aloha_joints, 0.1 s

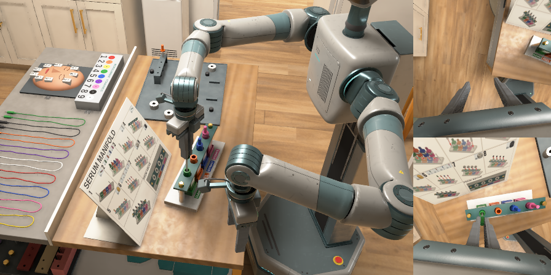R joints 94 -5 -88 69 -87 93 -59, 624 146 207, 0 0 -100, -74 -68 0, 11. L joints 104 70 -90 96 -84 103 -154, 554 520 277, 0 0 -100, 0 -100 0, 71. Torso joints 761. Base. Camera 754 1086 1181, -15 -71 -69, -98 19 2
[1.820, 1.225, -1.567, 1.668, -1.464, 1.797, -2.686, 0.55, 1.643, -0.087, -1.531, 1.196, -1.520, 1.626, -1.029, 0.08, 0.761, 0.000, 0.000, 0.000]

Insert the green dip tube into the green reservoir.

[1.820, 1.225, -1.567, 1.668, -1.464, 1.797, -2.686, 0.55, 1.583, -0.081, -1.569, 1.211, -1.564, 1.573, -1.023, 0.06, 0.761, 0.000, 0.000, 0.000]
